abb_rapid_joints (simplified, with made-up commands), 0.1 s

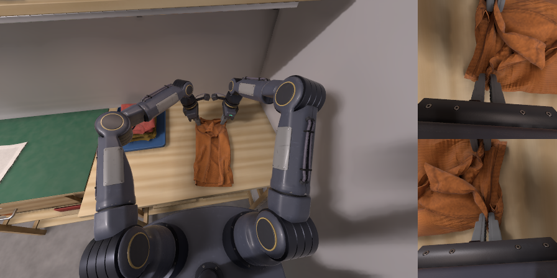R joints 0 53 2 69 -9 58 -79, 599 -149 819, 1 25 -97, 100 -8 -1, 4. L joints 4 76 54 54 -59 76 -53, 610 -21 818, -3 -25 -97, -100 7 1, 8. Torso joints 447. Base. Head -7 54. Camera 46 -9 1451, 58 -7 -81, -12 -99 0
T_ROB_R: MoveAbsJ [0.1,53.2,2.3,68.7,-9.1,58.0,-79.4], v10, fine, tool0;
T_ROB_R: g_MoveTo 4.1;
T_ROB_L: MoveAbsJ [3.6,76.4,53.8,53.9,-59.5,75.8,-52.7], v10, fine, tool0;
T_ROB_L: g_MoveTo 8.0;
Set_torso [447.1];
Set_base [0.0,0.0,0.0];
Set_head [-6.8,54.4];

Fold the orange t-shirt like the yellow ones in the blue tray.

T_ROB_R: MoveAbsJ [0.1,53.4,2.3,68.8,-9.0,58.1,-79.4], v30, fine, tool0;
T_ROB_R: g_MoveTo 0.0;
T_ROB_L: MoveAbsJ [3.5,76.4,53.7,54.0,-59.4,76.0,-52.6], v30, fine, tool0;
T_ROB_L: g_MoveTo 6.4;
